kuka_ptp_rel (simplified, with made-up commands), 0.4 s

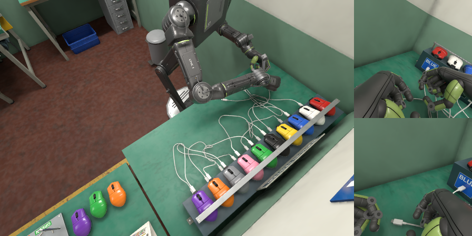R joints 52 26 -73 93 61 -41 41, 464 60 67, -27 48 -84, 87 49 0, 10, tips 17 29 107, 18 65 108, 6 43 74, -10 40 66, -22 39 59. L joints -18 16 -24 128 -15 -39 95, 403 71 89, 50 -72 -48, -82 -57 0, 9, tips 18 -29 107, 17 -64 108, 6 -43 74, -10 -41 66, -22 -39 59. Torso joints 455. Base. Camera 513 -745 855, -34 34 -87, 77 63 -5

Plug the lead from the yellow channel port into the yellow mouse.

R: PTP_REL {A1 1.21, A2 -5.87, A3 -4.02, A4 -10.77, A5 8.73, A6 2.66, A7 -14.44}
R: GRIP(10.2)
L: PTP_REL {A1 -0.08, A2 -0.01, A3 -0.01, A4 0.10, A5 -0.06, A6 -0.01, A7 -0.01}
L: GRIP(9.2)
